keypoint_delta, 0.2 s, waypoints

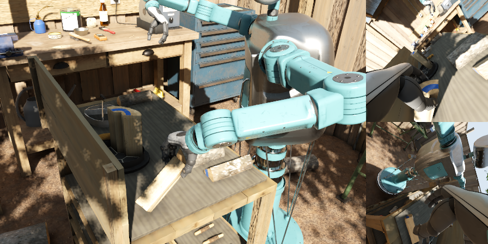R -116 379 1487, -27 91 -31, 78 2 -63, 61, tips 15 9 125, 21 84 125, 4 85 126. L -2 502 682, -15 98 10, 63 17 -76, 36, tips 15 -21 124, 21 -72 125, 4 -71 125. Base. Camera 620, 1 48 88, 100 -2 0

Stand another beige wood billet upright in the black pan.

R500500500496500503503500497t500500500i500500501m500501500 L484485495493497504509504480t501489498i499508499m500503499 B500500500
